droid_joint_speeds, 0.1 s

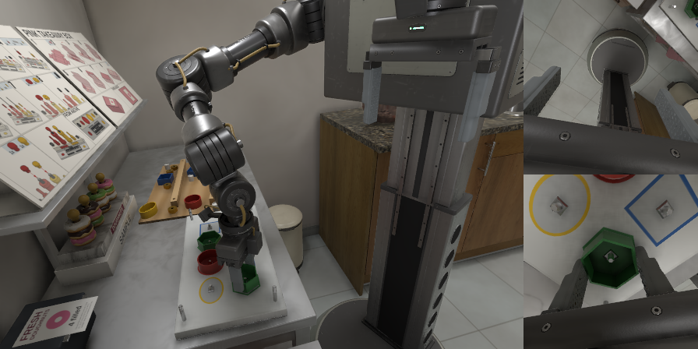R joints 74 13 -109 89 -67 -15 43, 464 -103 48, 0 0 -100, -84 -54 0, 54. L joints 138 17 -115 144 -48 21 -146, 322 138 396, 0 0 -100, 0 -100 0, 110. Torso joints 898. Base. Camera 681 302 506, -52 -73 -44, -79 61 -8

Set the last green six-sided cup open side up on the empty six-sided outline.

[-0.01, -0.03, 0.00, -0.05, 0.01, 0.01, -0.02, 0.55, 0.00, 0.00, 0.00, -0.01, 0.00, 0.00, -0.01, 0.00, 0.000, 0.000, 0.000, 0.00]
